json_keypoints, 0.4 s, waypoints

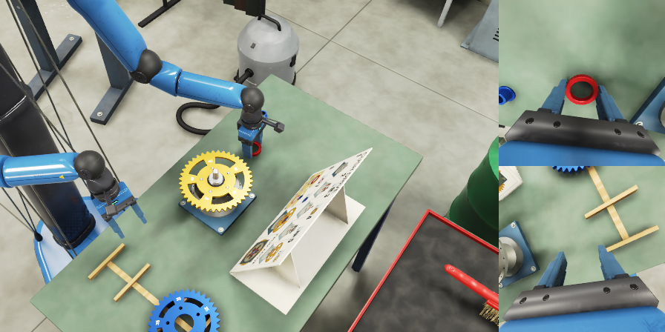R 414 -96 968, 42 -6 -91, -40 -91 -13, 60. L 540 357 900, 3 1 -100, 1 -100 -1, 55. Base. Camera 1013 -506 2179, -28 50 -82, 86 51 1
{"right": {"points": [364.0, -88.9, 1076.7, 430.4, -59.2, 973.0, 398.2, -132.1, 962.7]}, "left": {"points": [535.9, 355.1, 1019.8, 540.4, 319.1, 899.4, 539.3, 394.2, 900.4]}, "base": [0.0, 0.0, 0.000]}

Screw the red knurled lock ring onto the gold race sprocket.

{"right": {"points": [363.2, -88.8, 1077.1, 429.6, -59.1, 973.6, 397.5, -132.1, 963.2]}, "left": {"points": [496.4, 312.5, 1117.2, 534.2, 289.3, 1001.0, 538.6, 353.9, 1007.8]}, "base": [0.1, 0.0, 0.000]}
